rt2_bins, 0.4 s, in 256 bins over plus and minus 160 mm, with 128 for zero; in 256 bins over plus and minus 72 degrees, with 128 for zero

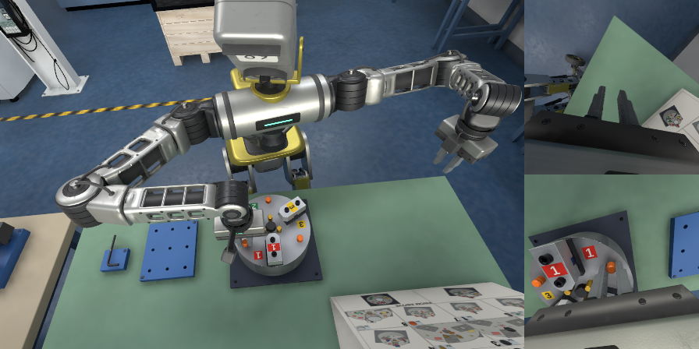R 335 -152 112, 1 0 -100, -16 -99 0, 15. L 289 400 181, 0 0 -100, 98 18 0, 23. Base. Camera 603 -133 757, -58 9 -81, 23 97 -6

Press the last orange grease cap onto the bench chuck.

0 128 128 125 128 128 128 255 128 128 128 128 128 128 202 128 128 128
